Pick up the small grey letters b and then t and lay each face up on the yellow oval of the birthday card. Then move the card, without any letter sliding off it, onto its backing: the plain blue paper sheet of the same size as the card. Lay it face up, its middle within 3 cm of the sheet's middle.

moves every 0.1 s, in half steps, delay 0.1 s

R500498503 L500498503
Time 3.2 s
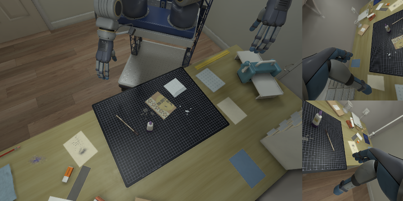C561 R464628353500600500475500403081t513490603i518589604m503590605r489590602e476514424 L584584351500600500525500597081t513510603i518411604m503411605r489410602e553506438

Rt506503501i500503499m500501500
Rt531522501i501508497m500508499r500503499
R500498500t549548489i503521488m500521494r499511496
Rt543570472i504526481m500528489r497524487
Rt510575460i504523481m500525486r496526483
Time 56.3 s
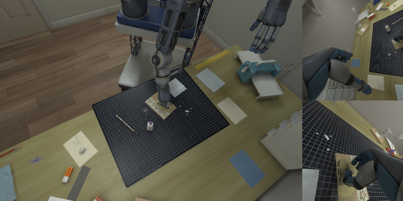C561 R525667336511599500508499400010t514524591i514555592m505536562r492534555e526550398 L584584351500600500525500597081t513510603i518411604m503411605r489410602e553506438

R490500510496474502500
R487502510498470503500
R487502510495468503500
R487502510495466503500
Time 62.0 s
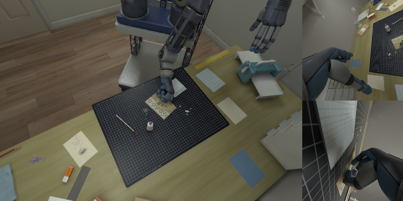C561 R520670341448568448565492424010t514524590i514555592m505536562r492534555e550567411 L584584351500600500525500597081t513510603i518411604m503411605r489410602e553506438

R498498503
hold
R499496502
R497494500
R497492500
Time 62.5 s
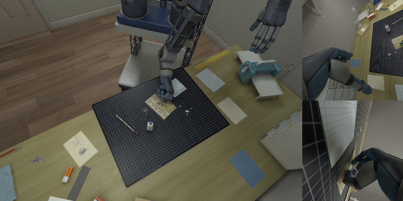C561 R519670341448568448565492424010t514524590i514555592m505536562r492534555e550566411 L584584351500600500525500597081t513510603i518411604m503411605r489410602e553506438

R497494500
R497494500
hold
hold
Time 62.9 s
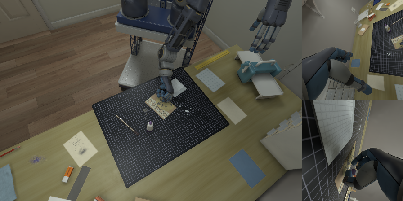C561 R519669340448568448565492424010t514524590i514555592m505536562r492534555e550565411 L584584351500600500525500597081t513510603i518411604m503411605r489410602e553506438

hold
R499496502505500497500t499491501i499509500
R500492500511498493500t498487500i498513499
R500486497520498488500
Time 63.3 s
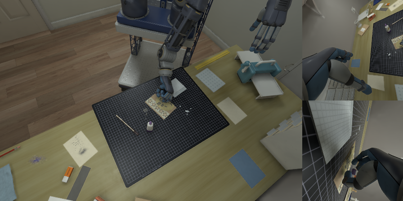C561 R519669340449570450565493424016t514519591i514560592m505536562r492534555e549564410 L584584351500600500525500597081t513510603i518411604m503411605r489410602e553506438

R500484497527496485500t499493500
R503484492531496483500t500497500i500502500
R509486489532498482500
R511488483534498483500
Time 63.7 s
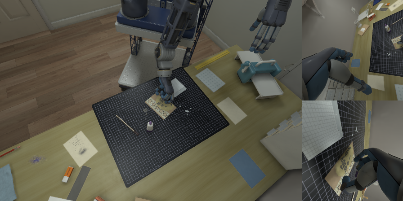C561 R520667340459584464566501425030t513510591i513568591m505536562r492534555e537553405 L584584351500600500525500597081t513510603i518411604m503411605r489410602e553506438

R511490483535498484500
R511490483535498484500
R511492483532498485500
R512496479532500485500
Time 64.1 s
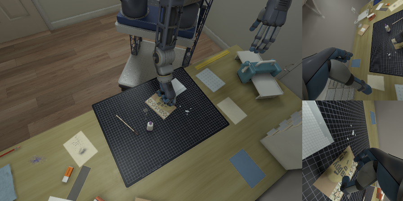C561 R523665336470595489568513428030t513510591i513568591m505536562r492534555e511544394 L584584351500600500525500597081t513510603i518411604m503411605r489410602e553506438

R514500475532502485500
R518504471530502485500
R522508469525504487500
R520510475520504490500
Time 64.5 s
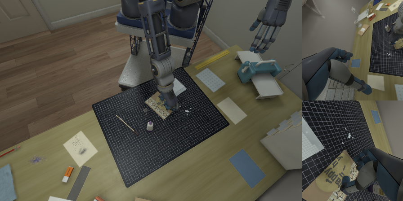C561 R526666331479597508569520430030t513510591i513568591m505536562r492534555e494548387 L584584351500600500525500597081t513510603i518411604m503411605r489410602e553506438

R516508482515502494500
R509504492508502496500
hold
hold
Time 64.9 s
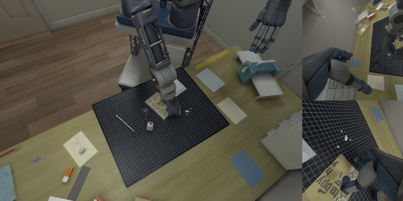C561 R529668328483597517568524431030t513510591i513568591m505536562r492534555e486556382 L584584351500600500525500597081t513510603i518411604m503411605r489410602e553506438

hold
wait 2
R503500502
hold
hold
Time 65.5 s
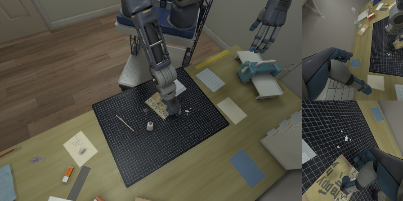C561 R529668328483597517568524431030t513510591i513568591m505536562r492534555e487556382 L584584351500600500525500597081t513510603i518411604m503411605r489410602e553506438

hold
R499502502
R497508500
R497514500
R497512500
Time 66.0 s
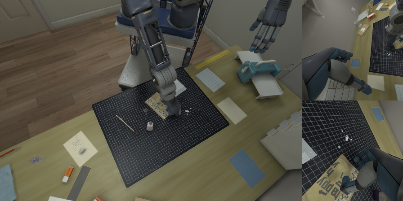C561 R529669328483597517568524431030t513510591i513568591m505536562r492534555e487557381 L584584351500600500525500597081t513510603i518411604m503411605r489410602e553506438

R498506503
R495500506
R489500514
R482500519
